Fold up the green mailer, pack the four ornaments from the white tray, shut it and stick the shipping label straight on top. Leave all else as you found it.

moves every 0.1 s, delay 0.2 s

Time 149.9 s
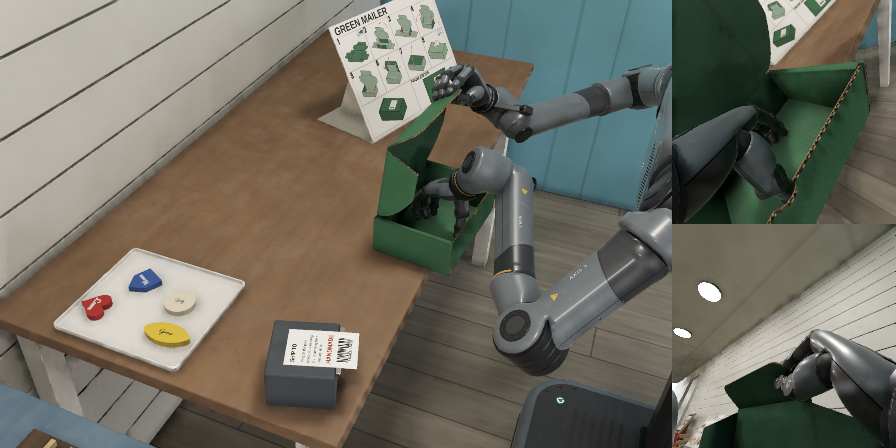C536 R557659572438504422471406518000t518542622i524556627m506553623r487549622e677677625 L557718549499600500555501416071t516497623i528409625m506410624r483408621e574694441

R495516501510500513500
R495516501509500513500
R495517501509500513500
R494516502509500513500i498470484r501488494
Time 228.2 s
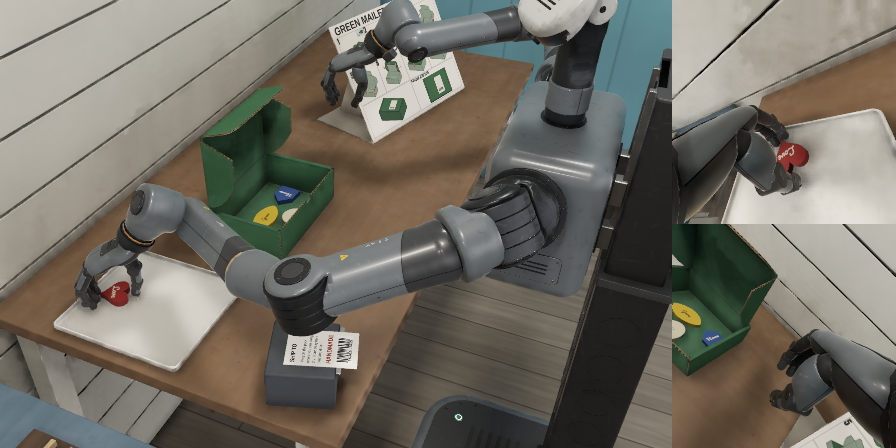C536 R505680611495600501403495523031t517523623i526570624m506571625r485571621e621635616 L399717494501600500599499511055t517488623i527415625m506417624r484416621e488664432

Lt500496500i500505500m500505500r500505500
Lt500496500i499505500m500505500r500505500
Lr500505500
Lt500497500i500505500m500505500r500505500
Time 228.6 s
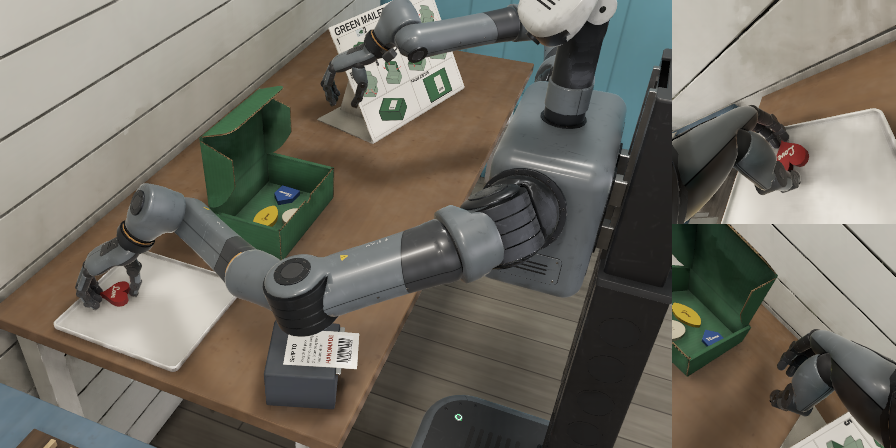C536 R505680611495600501403495523031t517523623i526570624m506571625r485571621e621635616 L399718494501600500599499511047t517484623i527419624m506421624r485421621e488664432

Lt500502500i500501500m500505500r500505500
Lt500497500i500501500m500500501r500502500
Lt501491499i500504500m500500499
Lt501485497i500506499m500500499
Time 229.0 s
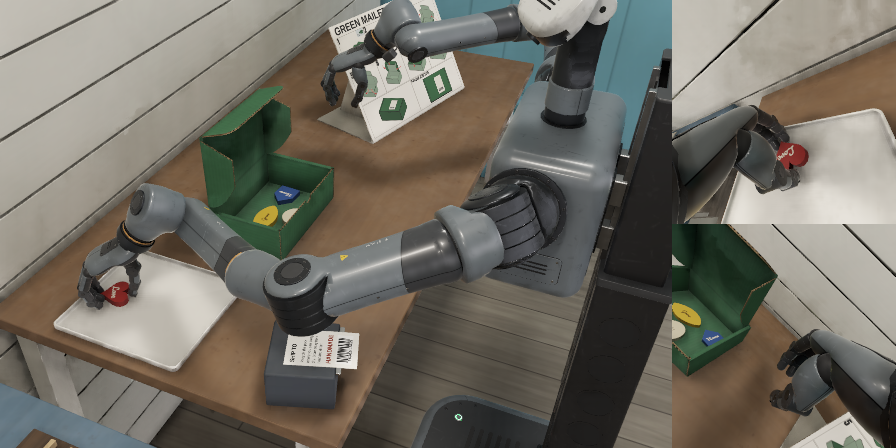C536 R505680611495600501403495523031t517523623i526570624m506571625r485571621e621635616 L399718494501600500599499511042t517483624i526422625m506426624r485428621e488664432

Li499507499m500502499
Lt501488498i499509499m500505499r500502500
Lt501490498m500506499
hold
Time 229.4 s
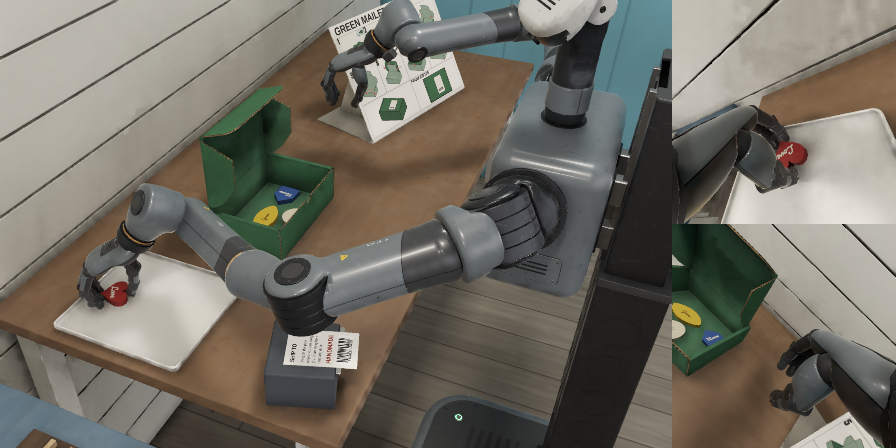C536 R505680611495600501403495523031t517523623i526570624m506571625r485571621e621635616 L399718494501600500599499511039t517479623i526421624m506424624r485428621e488664432

hold
L502486501
L505470501e498486493
L519466503499502498500e500483485
L537474506499504497500
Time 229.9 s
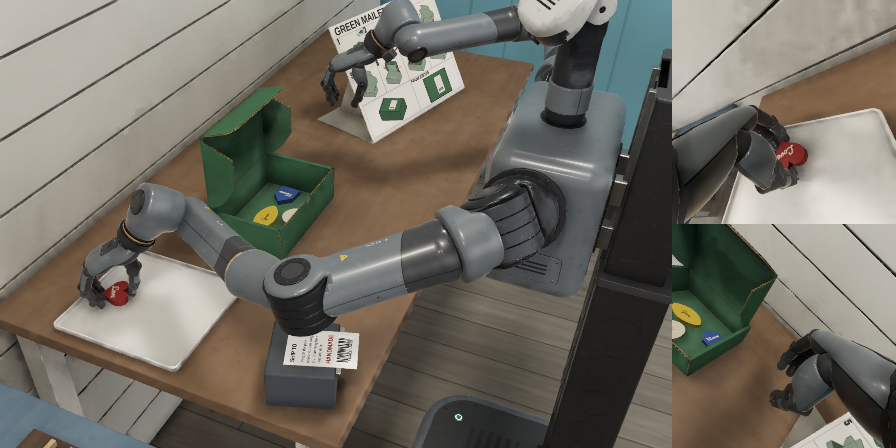C536 R505680611495600501403495523031t517523623i526570624m506571625r485571621e621635616 L399716494502600500599498511039t517480623i526423625m506426624r485430621e488663432

L546481508499505496500
L550487508499505495500
L551490508498506495500
L551489509499506495500
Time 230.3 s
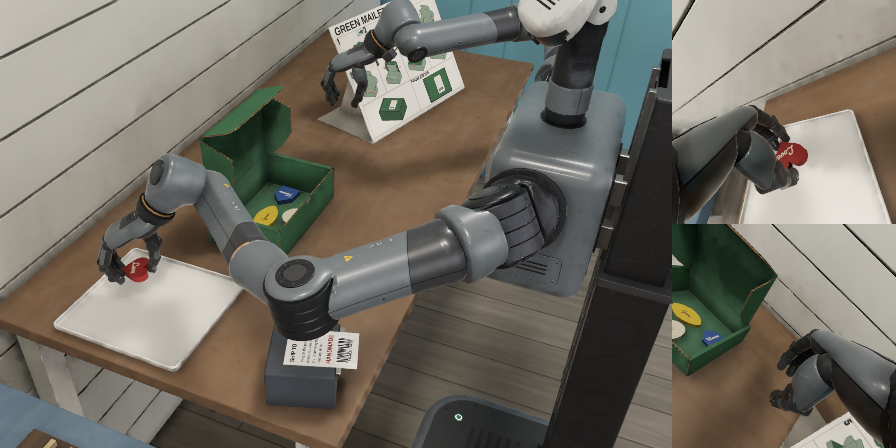C536 R505680611495600501403495523031t517523623i526570624m506571625r485571621e621635616 L413704496504600499600496506039t517480623i526423625m506426624r485430621e489658424

L551489509499505495500e504491487
L551488509499505495500e503492490
L551489509498506495500e502495494
L550490510498506495500
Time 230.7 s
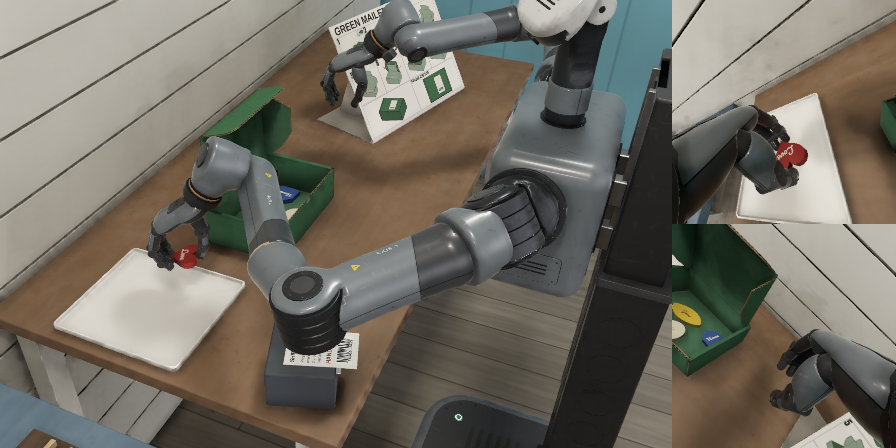C536 R505680611495600501403495523031t517523623i526570624m506571625r485571621e621635616 L435699500510599497599490498039t517480623i526423625m506426624r485430621e491655416

L549490515499506495500
L546492523500507496500
L538494534500509497500
L529497543500510498500
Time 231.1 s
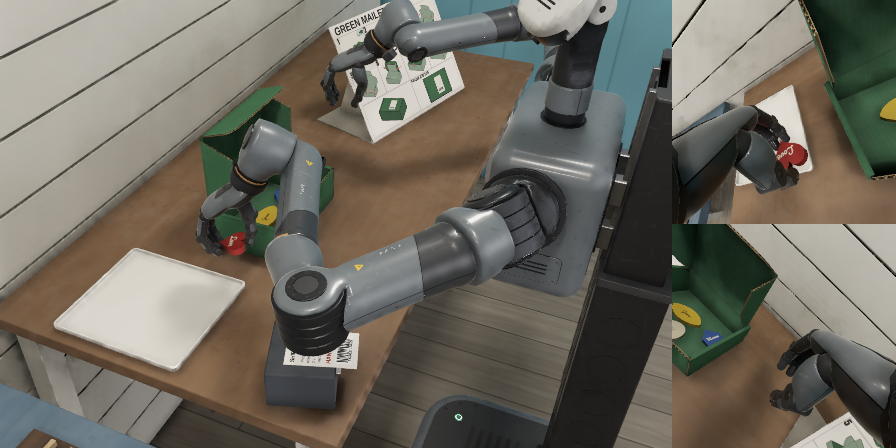C536 R505680611495600501403495523031t517523623i526570624m506571625r485571621e621635616 L457694504515599494598484490039t517480623i526423625m506426624r485430621e492654415

L523499548501509498500e488504540
L519500550502509499500e490502542
L513499550503508501500
L508498551503506503500
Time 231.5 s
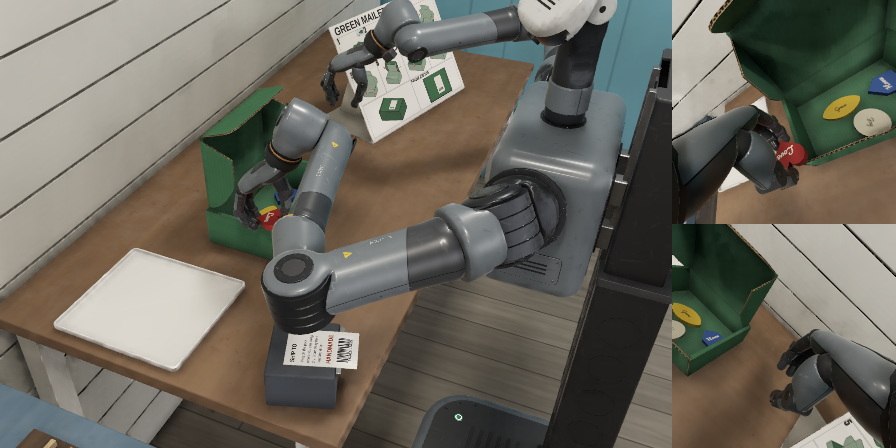C536 R505680611495600501403495523031t517523623i526570624m506571625r485571621e621635616 L470693522517598492595481476039t517480623i526423625m506426624r485430621e487656429

L502497552503505505500
L499497552503504506500
L498496552504503506500
L498497551504503505500e506494542
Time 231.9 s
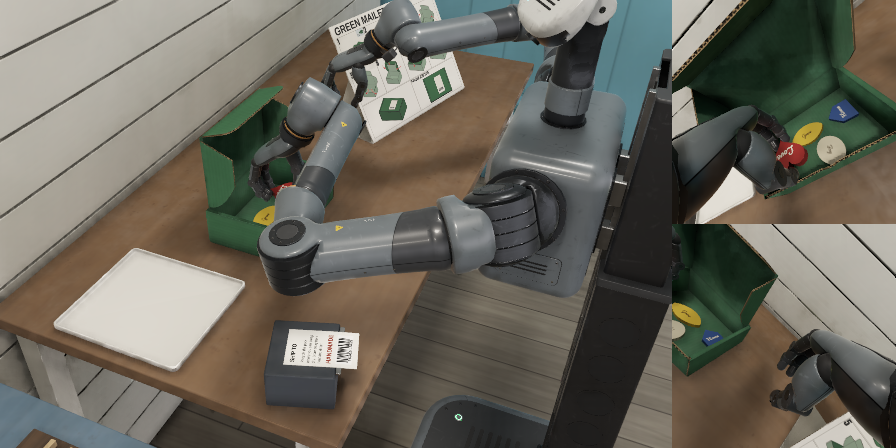C536 R505680611495600501403495523031t517523623i526570624m506571625r485571621e621635616 L474692544513599493593486466039t517480623i526423625m506426624r485430621e485657448

L497501550504504505500e508493540
L497508546503503506500e511498536
L498526529503502504500e509509521
L499542511e506519506
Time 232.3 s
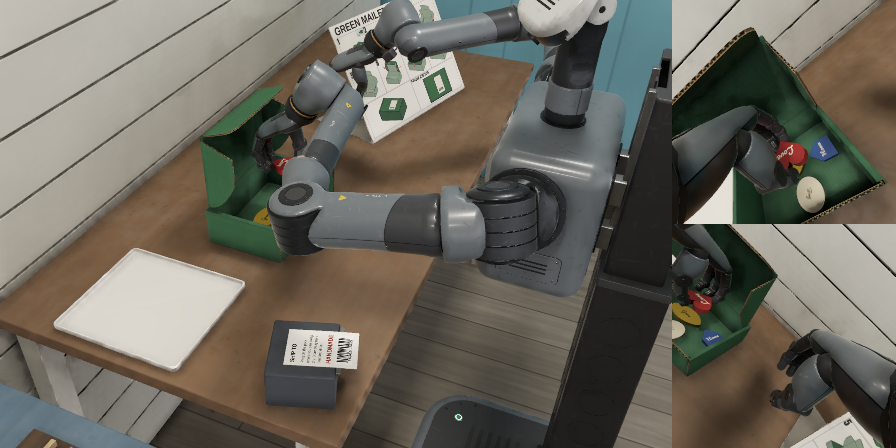C536 R505680611495600501403495523031t517523623i526570624m506571625r485571621e621635616 L473691567505600497592494461039t517480623i526423625m506426624r485430621e487654467

L499544500e504521499
L499536498e503516498
L499526499e502510499
L500519500
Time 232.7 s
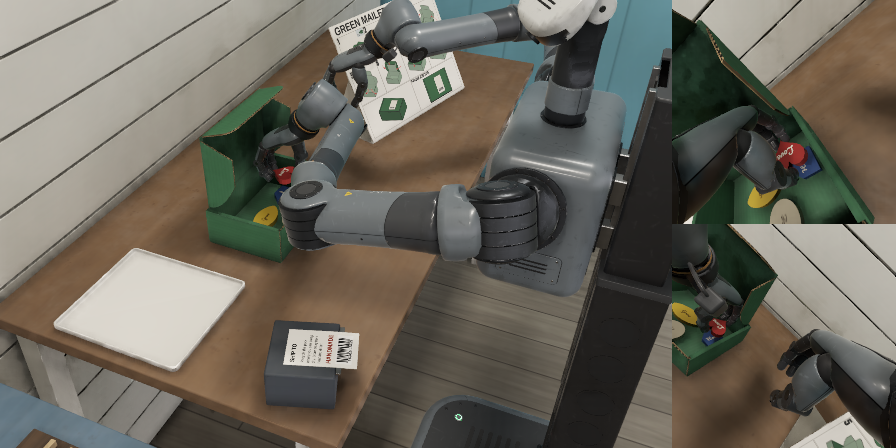C536 R505680611495600501403495523031t517523623i526570624m506571625r485571621e621635616 L472706575502600499591498459039t517480623i526423625m506426624r485430621e491660473

L500510500
L500503499
hold
hold
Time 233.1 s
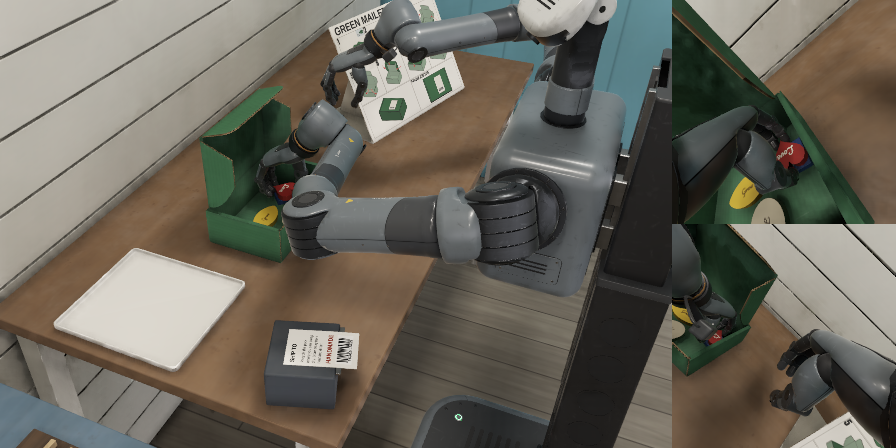C536 R505680611495600501403495523031t517523623i526570624m506571625r485571621e621635616 L472714575502600499591498459039t517480623i526423625m506426624r485430621e492664473

Lt501491499i500506499m500503499
Lt500497500i500502500m500501500
Lt500501500i500499500m500499500
Lt500501500i500498500r500498500
Lt500502500i500498500m500498500r500497500
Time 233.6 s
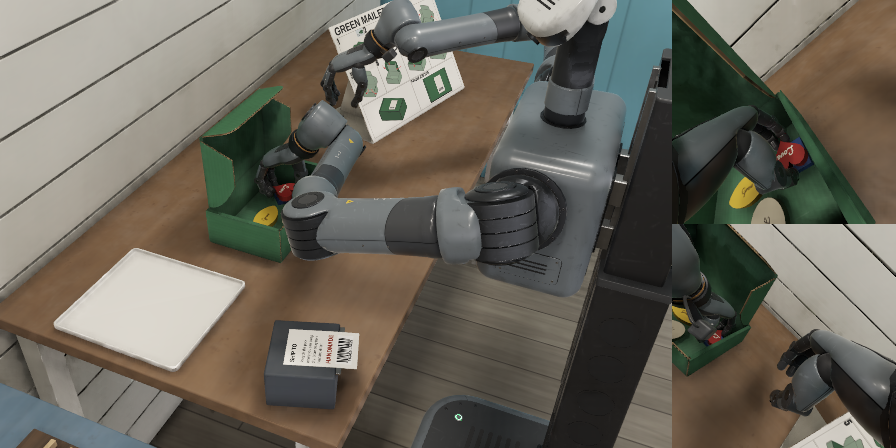C536 R505680611495600501403495523031t517523623i526570624m506571625r485571621e621635616 L472715575502600500591498459040t516480623i526423624m506426624r485430621e492664473

Lt500502500i500498500m500497500r500496500
Lt500506500i500495500m500494500r499493500
Lr499491500
Li500498500
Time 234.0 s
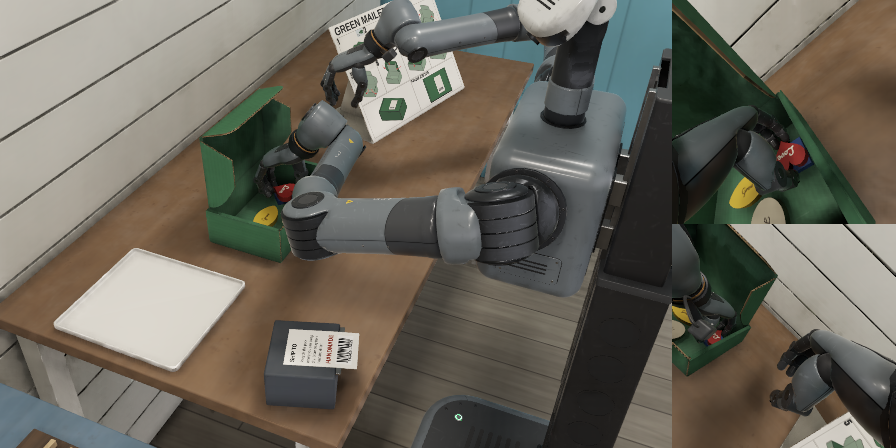C536 R505680611495600501403495523031t517523623i526570624m506571625r485571621e621635616 L472715575502600500591498459045t516483623i527420625m506423624r485427621e492664473

Li500501500
Li500502500r500498500
hold
hold
L500484500
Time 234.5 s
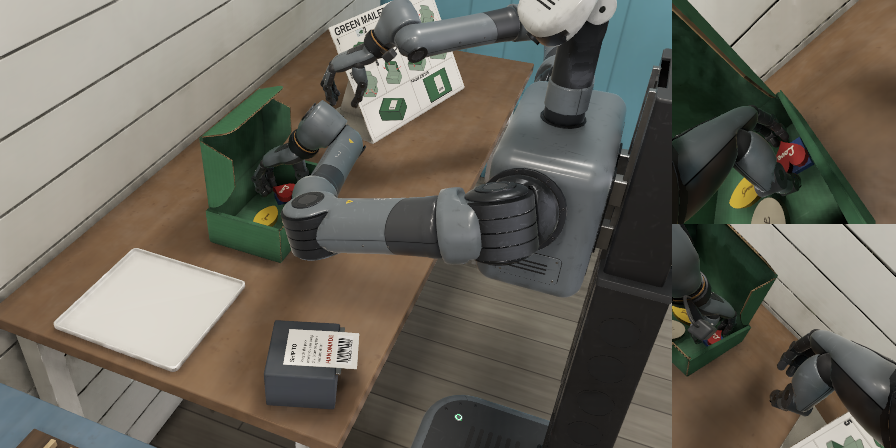C536 R505680611495600501403495523031t517523623i526570624m506571625r485571621e621635616 L472715575502600500591498459053t516488623i527418625m506418624r484418621e492664473

L500466500
L500453500
L501450498500501500500
L506461489500507501500e491482485
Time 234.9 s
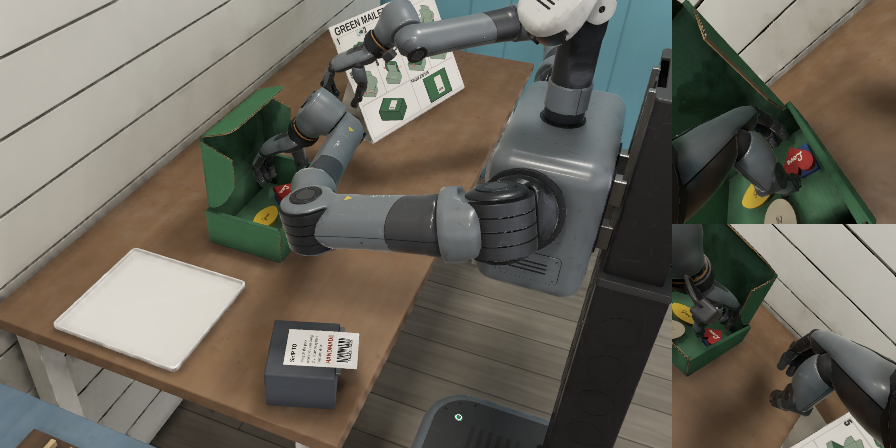C536 R505680611495600501403495523031t517523623i526570624m506571625r485571621e621635616 L472705575502600500591498459053t516488623i527418625m506418624r484418621e491661473

L511477479500514501500
L514490473501518501500
L515498472502519501500
L515502472501519501500
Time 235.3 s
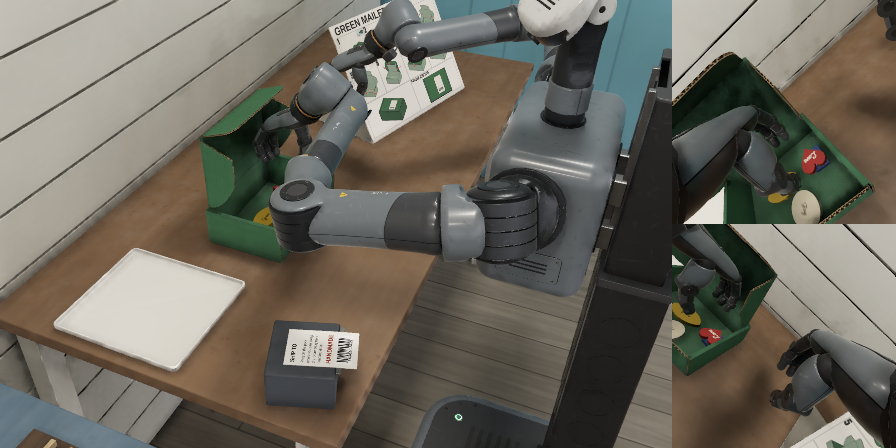C536 R505680611495600501403495523031t517523623i526570624m506571625r485571621e621635616 L476691569500600500584500446053t516488623i527418625m506418624r484418621e487654466

L515503472501519501500
L515503472501518501500
L515503472501518500500
L515502472501519500500
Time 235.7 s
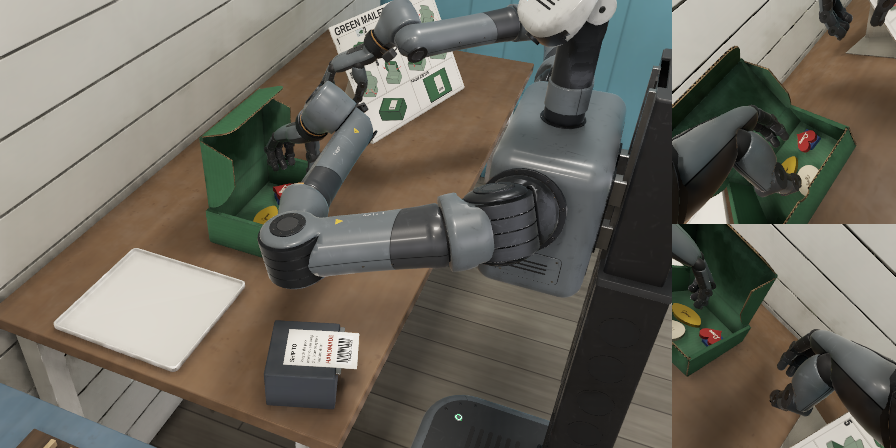C536 R505680611495600501403495523031t517523623i526570624m506571625r485571621e621635616 L482691556498600503566503425053t516488623i527418625m506418624r484418621e485657449

L515502473502519501500
L514504474503519501500
L512506476504518501500e510496462
L510508478505517501500
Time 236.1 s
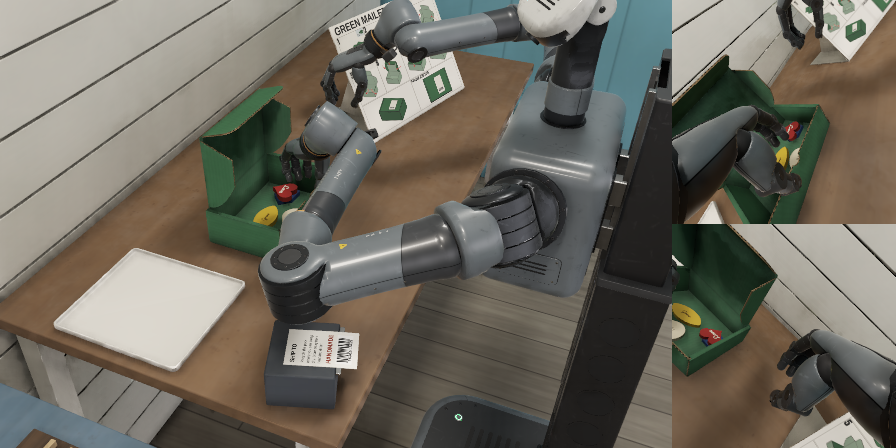C536 R505680611495600501403495523031t517523623i526570624m506571625r485571621e621635616 L489692545498600506542507409053t516488623i527418625m506418624r484418621e487657432

L509510480506517500500
L507511483507517500500
L506512484508517500500
L505514486509516500500
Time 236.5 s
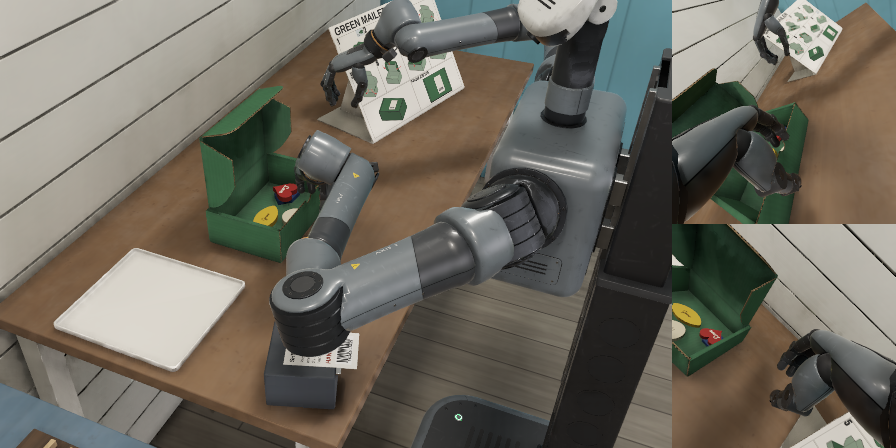C536 R505680611495600501403495523031t517523623i526570624m506571625r485571621e621635616 L493696536499599515516515402053t516488623i527418625m506418624r484418621e492656416

L504515487510516500500
L503516487509516500500
L501517488509515500500
L495520494507511500500
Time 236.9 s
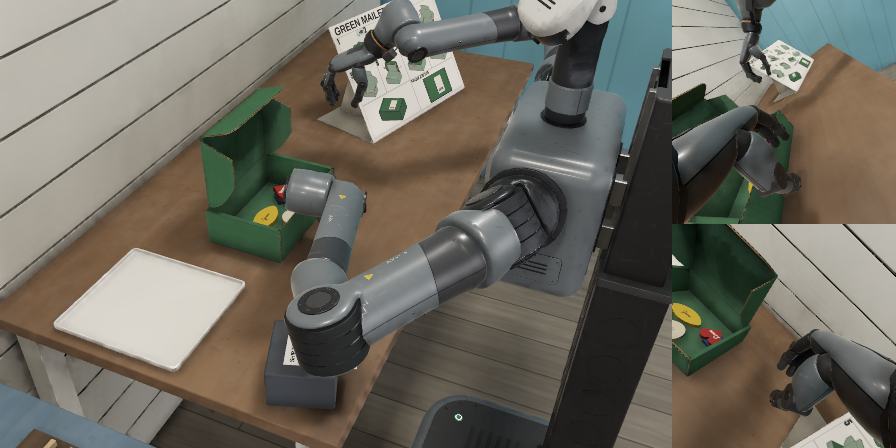C536 R505680611495600501403495523031t517523623i526570624m506571625r485571621e621635616 L496702530504596529491529405053t516488623i527418625m506418624r484418621e497653406

L490522500504507500500
L492515502
hold
L501500499500500500500
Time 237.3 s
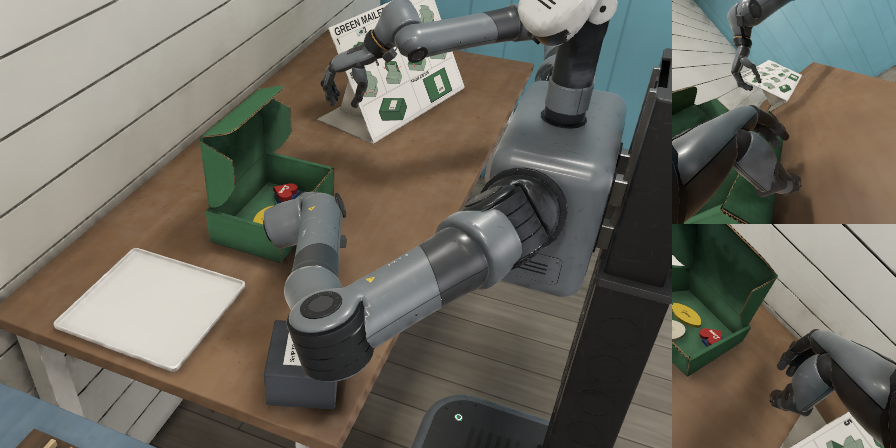C536 R505680611495600501403495523031t517523623i526570624m506571625r485571621e621635616 L494710528509593536478537410053t516488623i527418625m506418624r484418621e498654404

hold
hold
R490488497499502497500t500496500i500504500m500504500r500504500 Lt501497500i500503500m500503500r500503500
R480476493498505494500t500495500i501506500m500505500r500505500 Lt501495500i500505500m500505500r500505500
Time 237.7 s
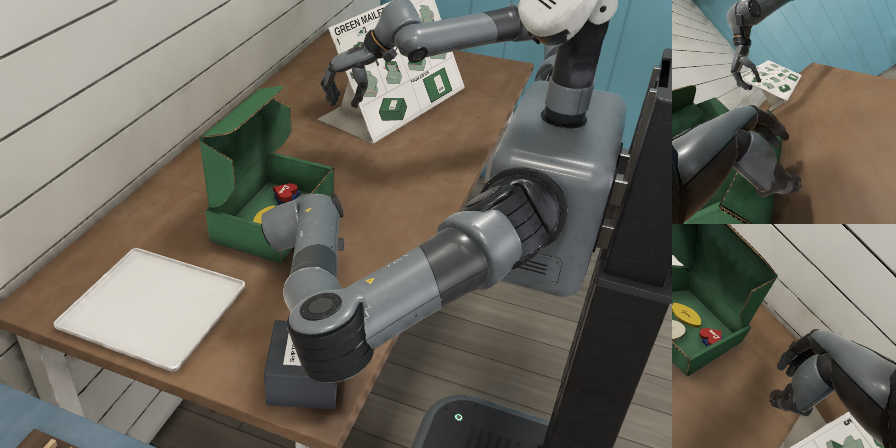C536 R505680611495600501403495523031t517523623i526570624m506571625r485571621e621635616 L494710528509593536478537410053t516488623i527418625m506418624r484418621e498655405

R472467489497506492500m500505500
R468463487497506491500 Lt500496500i500505500m500505500r500505500
R467460485497506491500r500501500 L500500500t500496500i500505500m500505500r500505500
R467461483497507491500 L500500500
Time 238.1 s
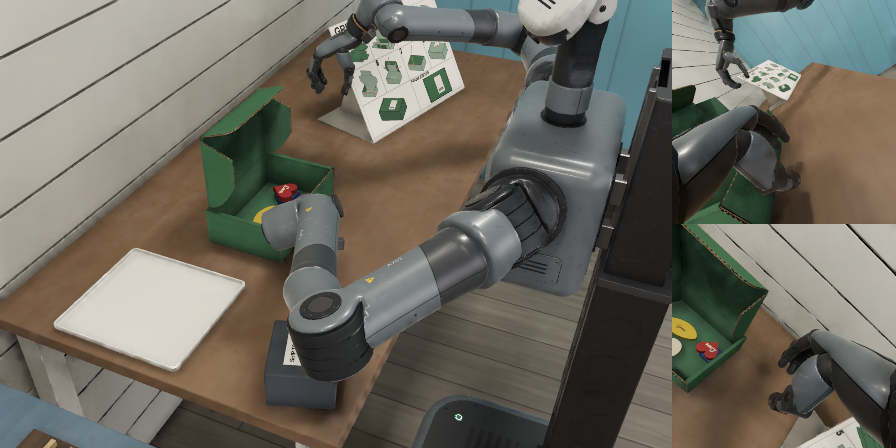C536 R496669608504600497405505530040t516519623i526576624m506576625r485575621e607644619 L494710528509593536478537410045t517484623i526423625m506423624r485422621e498655405

R466465479498506492500 L498504501t500501500i500501500m500500501
R465472474499505494500 L496509502t500492499i500504499m500502499
R465482468499503496500 L494512502500501500500t500499500i500501500m500501500
R465490463 L494511502t500495500i500503500m500503500
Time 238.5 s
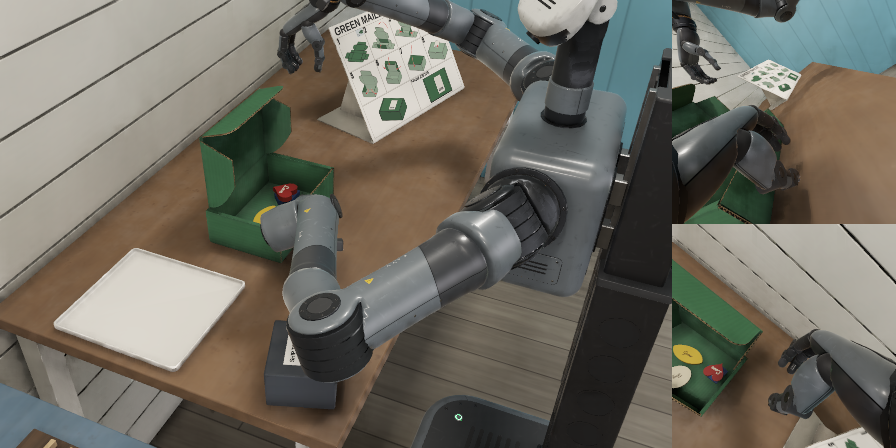C536 R482653600517598492410518538042t516518623i526576624m506576625r485576621e578643616 L493712529509593536478537410039t517482623i526427625m506426625r485427621e498655405

R467495462 L497506502t500502501i500499501m500500501
R468497460 Lm500499500
R468498460
R468500460
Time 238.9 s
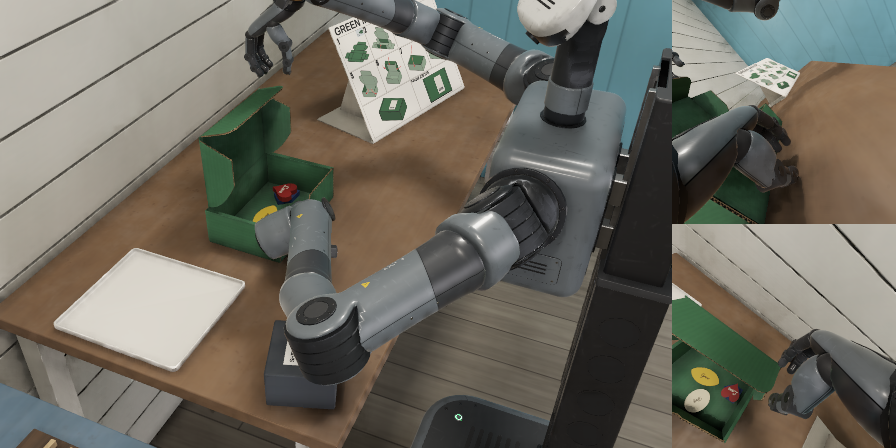C536 R466649584519598491411521540042t516518623i526576624m506576625r485576621e558638606 L491715530510593536477537410033t517478624i526428625m506428625r485427621e497659407

R470504463
R475509469
R485518482
R496526494500500499500e498509499
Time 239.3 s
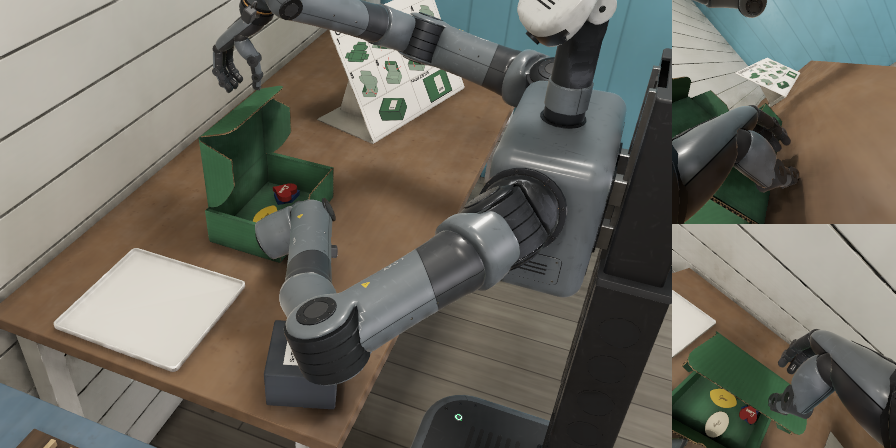C536 R453650567519598491411521540042t516518623i526576624m506576625r485576621e544636593 L491715530509593536477537410035t517479624i526428625m506427625r485427621e497659407

R502527499497500495500e500508501
R505523499495500491500
R504522498496500491500
R503521498498500495500
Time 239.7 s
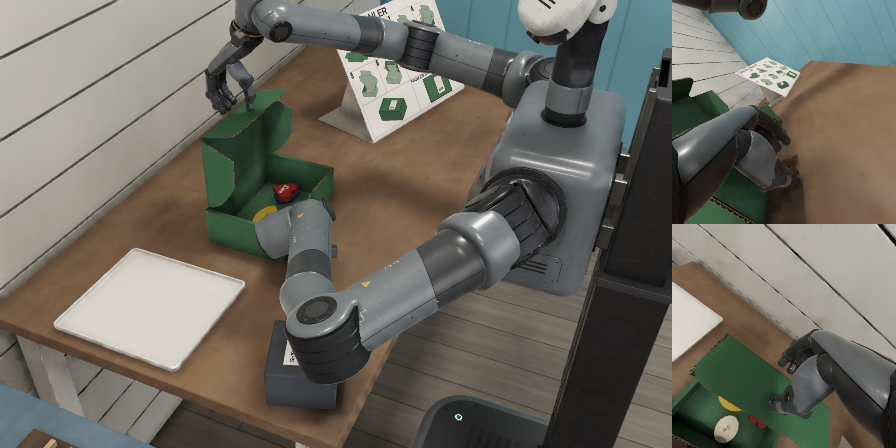C536 R451660563524596489412527539042t517518623i526576624m506576625r485576621e541638590 L491715530509593536477537410035t517479624i526428625m506427625r485427621e497659407

R506520498500500501500
R510517497503501506500
R516513494505501511500t501501501
R520510491507500515500
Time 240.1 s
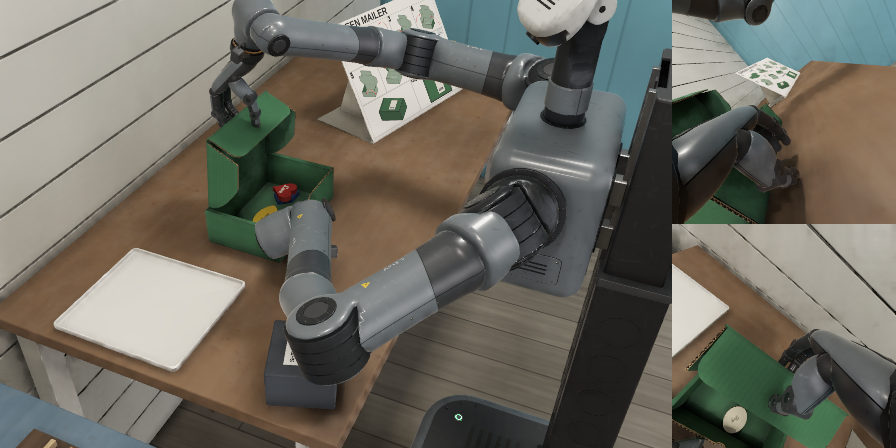C536 R454668562528595487413531539043t516517623i526576624m506576625r485576621e541643590 L491715530509593536477537410035t517479624i526428625m506427625r485427621e497659407

R522509491508500516500
R522510491508500516500t501502500i500500501
R520511491507500516500i500499501m500499500
R519513492507500517500e522512515
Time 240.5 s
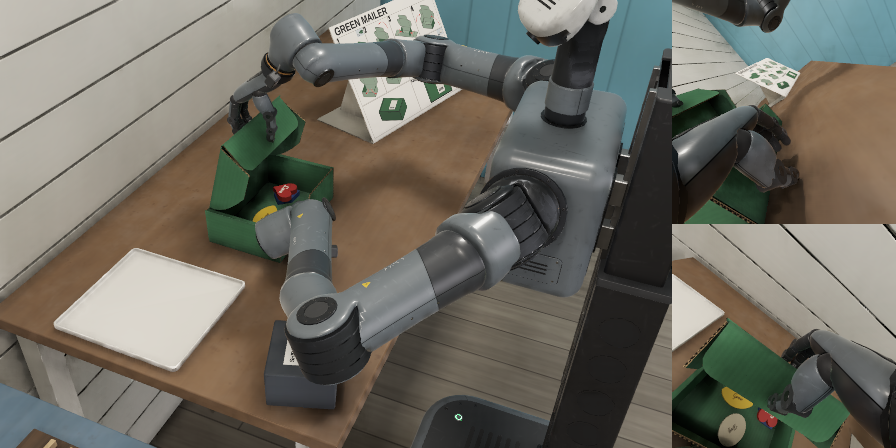C536 R462672559507600497409507541044t517517624i526577624m506577625r485576621e550650600 L491715530509593536477537410035t517479624i526428625m506427625r485427621e497659407

R519515492507500516500e521512513
R518516492508500516500i500498500m500498500e518512510
R516517493508500516500t500502500
R516518494507500516500t500503499
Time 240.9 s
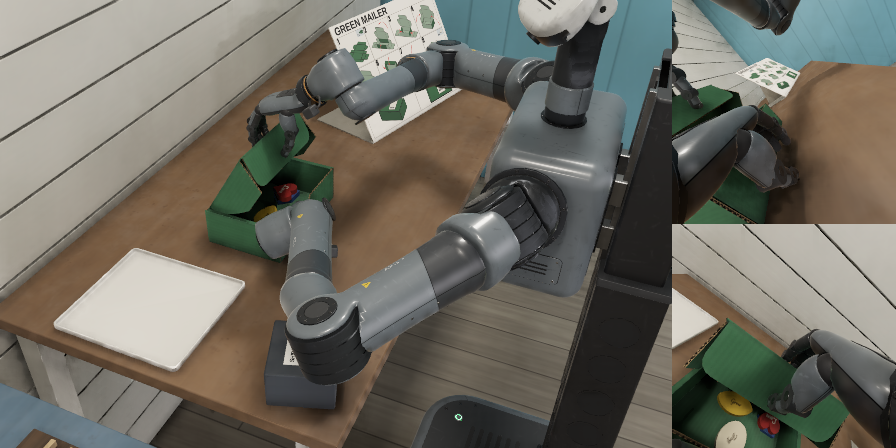C536 R469678555482598508411480541044t517517624i526577625m506577625r485576621e560655606 L491715530509593536477537410035t517479624i526428625m506427625r485427621e497659407

R515519494507500516500i500498499
R513519494507500515500m500498499
R508512497504500510500i500497499
Rm500497499
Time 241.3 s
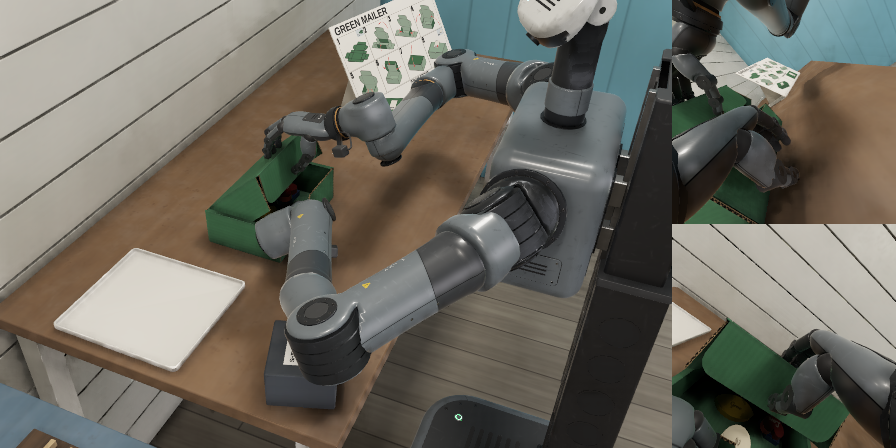C536 R475684553459589519419455537044t517517623i526577625m506577625r485576621e566662609 L491715530509593536477537410035t517479624i526428625m506427625r485427621e497659407

R500501500i500498500m500498500r500498500
Rt500506500i500497500r500495500
R501502500501500501500t500507500
R503508499503501506500r500499500
R507514497505501510500t500507499i500496499m500497499r500498499
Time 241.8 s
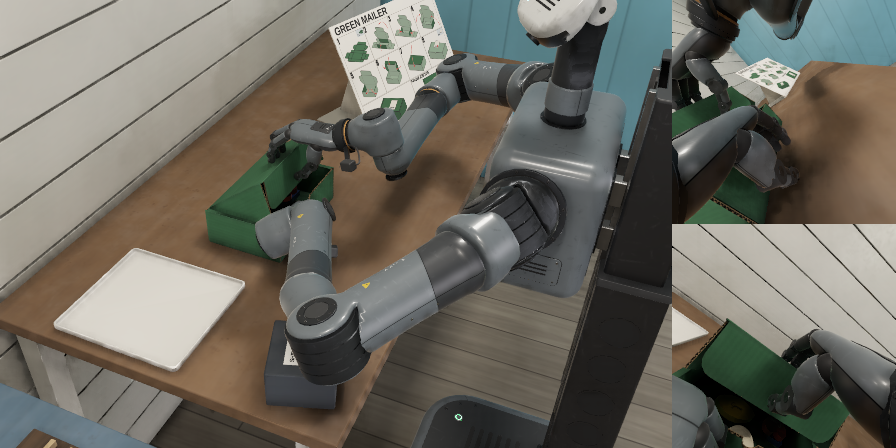C536 R476686552454586521421449536044t517517623i526577625m506577625r485575621e568665609 L491715530509593536477537410035t517479624i526428625m506427625r485427621e497659407

R509517496504500509500t500507499
R508516496502500506500t500506499r500498499e504508499
R506512497498500498500t500503500i500497500r500499500e501502499
R505507498495500489500t501502500i500498500m500498500
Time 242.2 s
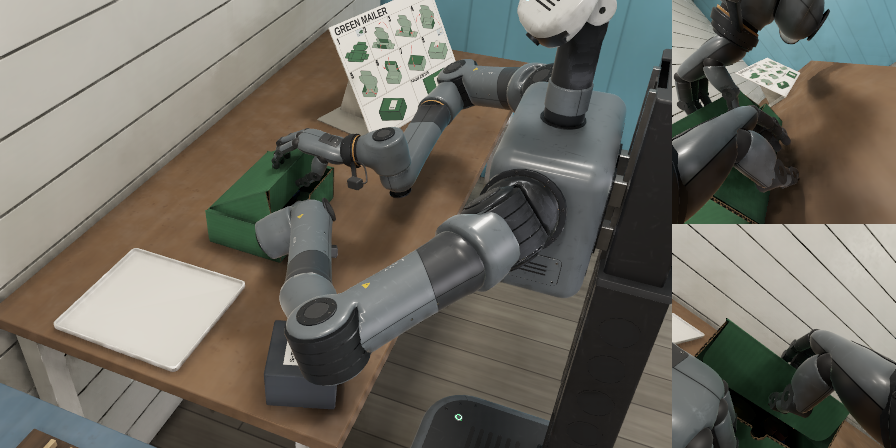C536 R478690551445579525428439533040t517519624i526576624m506576625r485575621e570669608 L491715530509593536477537410035t517479624i526428625m506427625r485427621e497659407

R504504499493500485500t501501500i500499500
R502502499493500485500m500498500
R501501500493500485500t500501500
R501501500493500484500
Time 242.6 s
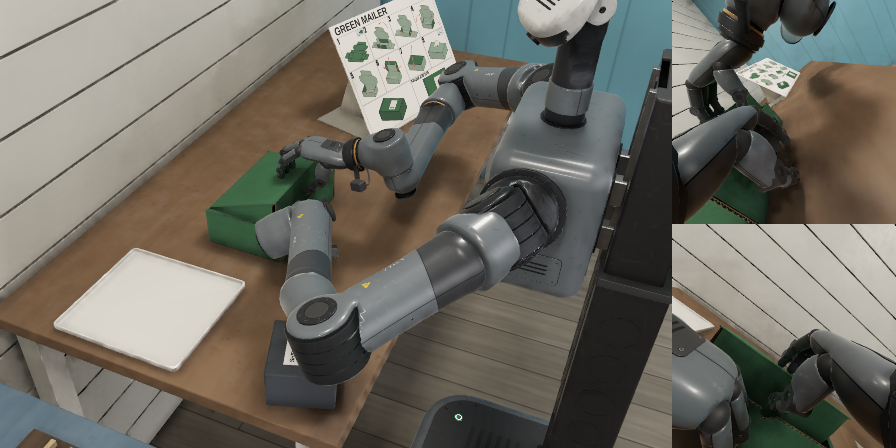C536 R480694550454587521421450536042t517518624i526576624m506577625r485574621e570669608 L491715530509593536477537410035t517479624i526428625m506427625r485427621e497659407

R501502500493500484500e493492499
R501503499493500485500t500499500i500501501m500499500r500502500
R500504500493500485500
R500506500493500485500i500501500m500499499r500502500
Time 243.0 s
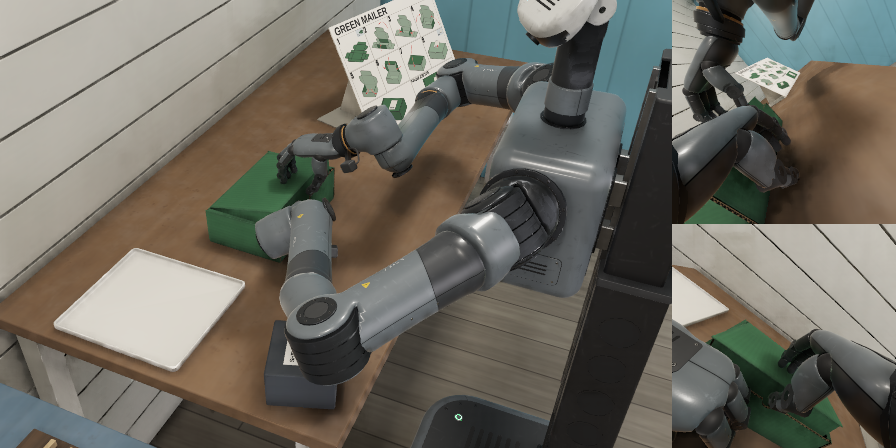C536 R482695550476596511412474540040t517519624i526575624m506577625r485574621e568666608 L491715530509593536477537410035t517479624i526428625m506427625r485427621e497659407

R500510500494500487500m500498499 Lr500500501
R500513500495500489500
R501510500497500493500
hold
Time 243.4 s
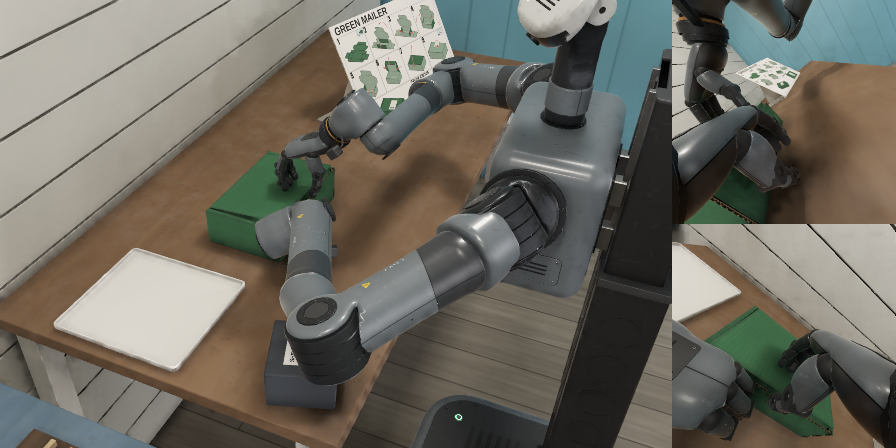C536 R482698550497600501409497542042t517518624i526576625m506577624r485576621e565665607 L491715530509593536477537410035t517479624i526428625m506427625r485427621e497659407

Ri500498500m500501500
Lr500501499
R500500500t500503500i500497500m500498500r500497500 L500499498t500498500i500502500m500502500r500503499
R500486500t500505500i500495500m500496500r500495500 L502490487t500495499i500504499m500501500r500502499
R501471503e498485504 L504479475t500490498i499506498m500502499r500501500
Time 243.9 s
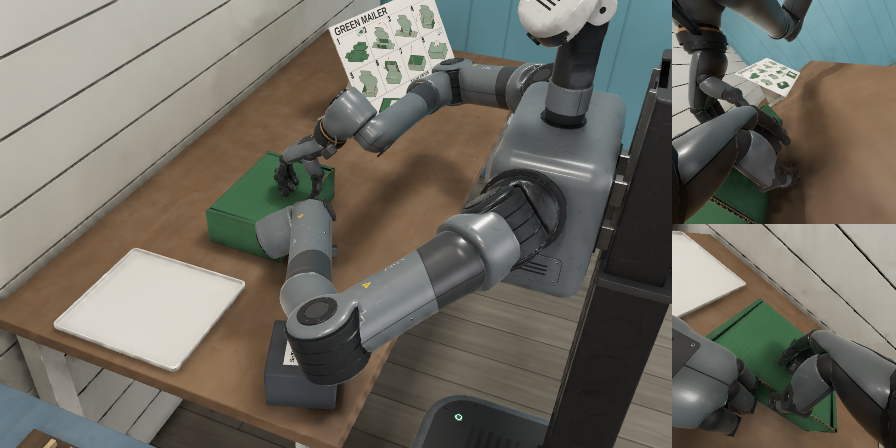C536 R483700549503600499409503542042t517518624i526578624m506576624r485576621e565666607 L491715530509593536476537410036t517479624i526428625m506427625r485427622e497659407

R506466516501498504500i500496500m500497500 L499469467t500499500i500500499m500501500
R511470531503496508500t500504499i500498500m500499500 L491464465i500498500
R514478542504495511500t500512497i500494499m500497499 L486462466499499499500i500497501
R514485548504494512500t500501500i500499500m500500501 L484463468499497499500e520466482
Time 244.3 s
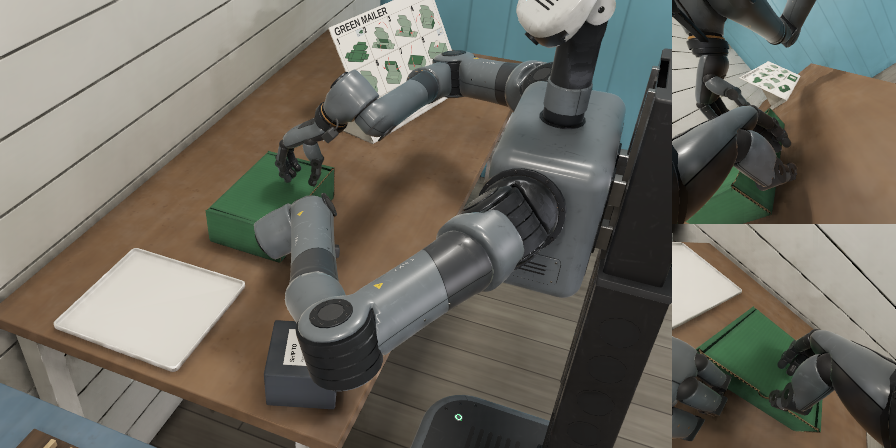C536 R483690552501600499409501541033t517523624i526573624m506572624r485571621e566661609 L491707520509593536477538410025t517473623i525432624m506429624r485429621e502651398

R514489549504494512500t500507499i500496499m500498500e565482518 L481469473498492499500
R515489549504495512500t500493502i500502501m500500501e565474511 L478476479496487498500
R515489548504495512500e565467505 L479484485495484498500
R514490547504494512500i500502501 L481490490495482498500
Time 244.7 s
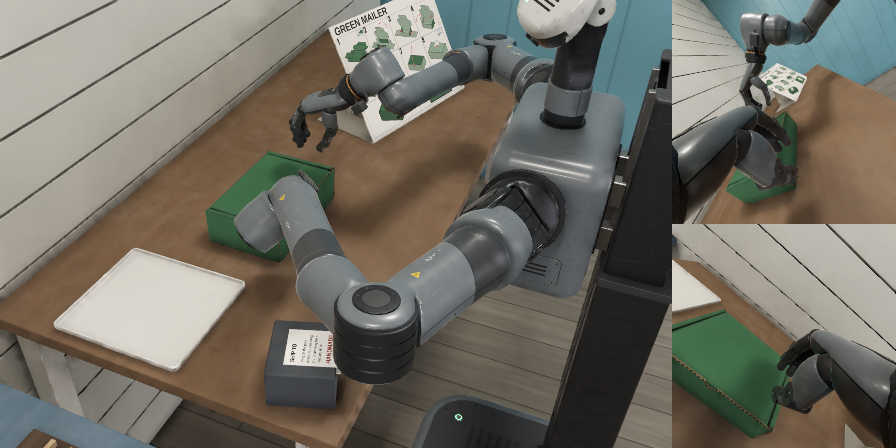C536 R489683572483599504407483532025t517528623i526569624m506571624r485571621e591655618 L484692506507593536483536408031t517476624i526429625m506429624r485429621e511637390

R512491539504495510500 L482492492496482498500
R509493529503497507500 L483492493496482498500
R504496515501498504500 L483493493495482498500
L482494493495483498500
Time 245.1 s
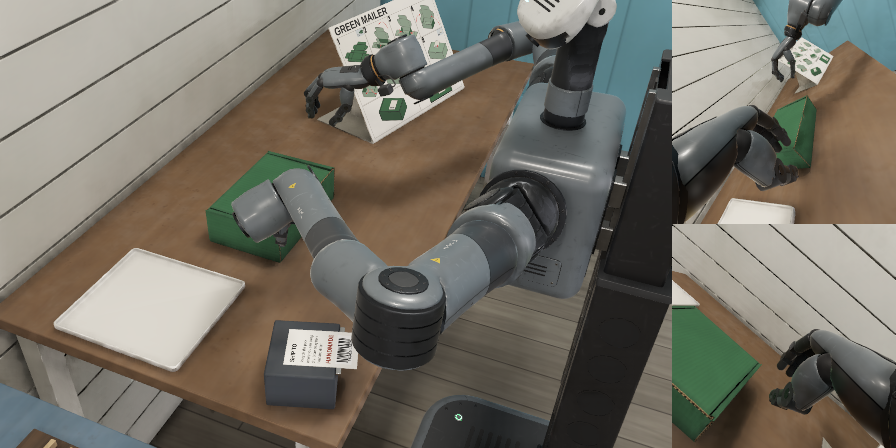C536 R494678592467594508409466523031t517523624i526571625m506570625r485571621e617639618 L476687501502595530508530405031t517477624i526429625m506429624r485429621e517630387

L482493493496483498500
R500501500 L483493494496482498500
L484494494495482499500
L483494493495482499500
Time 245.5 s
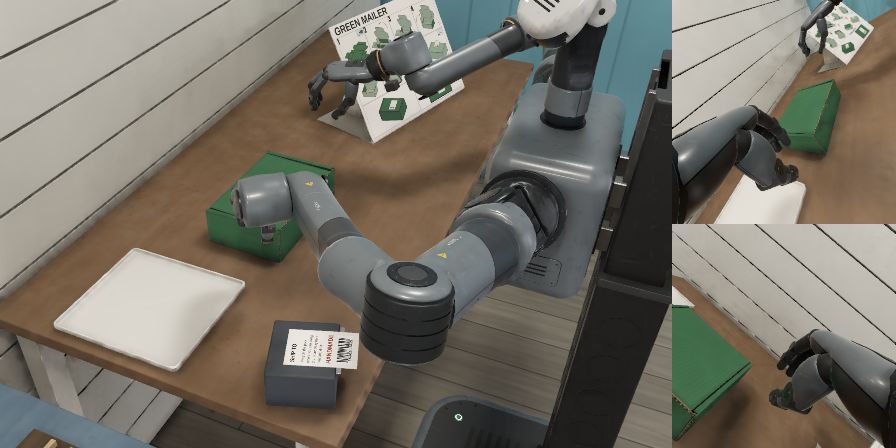C536 R495677596463593508410462521031t517523624i526571625m506570625r485571621e621634616 L467684497498597523534522409031t517477624i526429625m506429624r485429621e518628387

L482493493495482498500
L482493494495482498500
L482493494495482498500
L482493493495483498500
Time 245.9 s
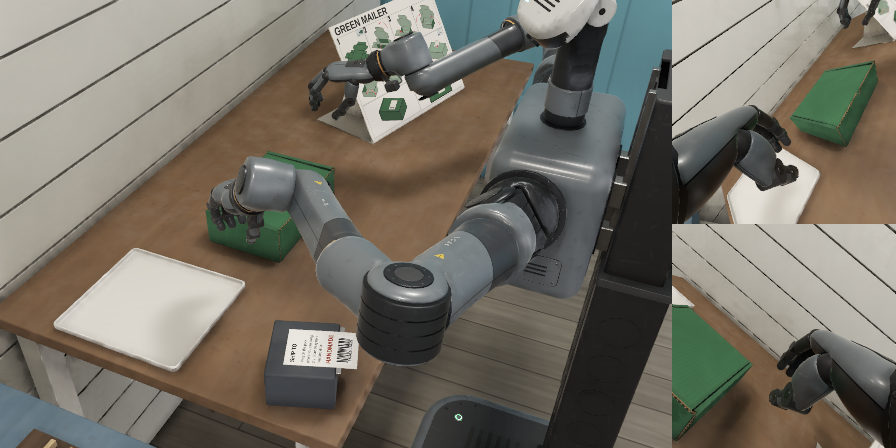C536 R495677596463593508410462521031t517523624i526571625m506570625r485571621e621634616 L460681494495599514559514420031t517477624i526429625m506429624r485429621e517629388

L483494493496483499500
L484494494496484499500
L491497497497490499500
L497499499
